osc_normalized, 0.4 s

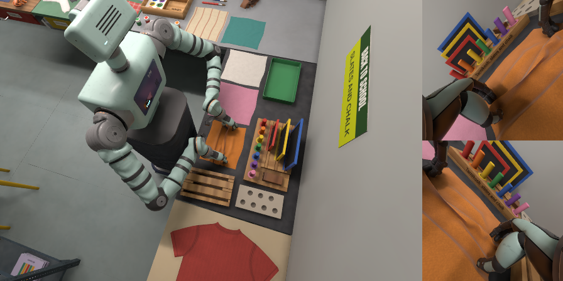R 381 -102 12, 0 0 -100, 100 -3 0, 47, tips 13 11 104, 18 71 105, 4 72 105. L 388 90 12, 0 -1 -100, -100 2 0, 23, tips 14 -28 102, 17 -64 105, 3 -62 104. Base. Camera 486 -371 1049, -16 32 -93, 96 28 -6

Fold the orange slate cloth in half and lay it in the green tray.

[-0.004, 0.000, 0.002, 0.000, 0.000, 0.000, -0.67, 0.000, -0.025, -0.004, -0.003, 0.006, 0.000, 0.000, 0.006, 0.002, -0.004, 0.000, 0.002, 0.000, 0.000, 0.000, -0.36, -0.007, 0.150, 0.021, 0.005, -0.136, 0.009, 0.000, -0.088, 0.013, 0.000, 0.000, 0.000]
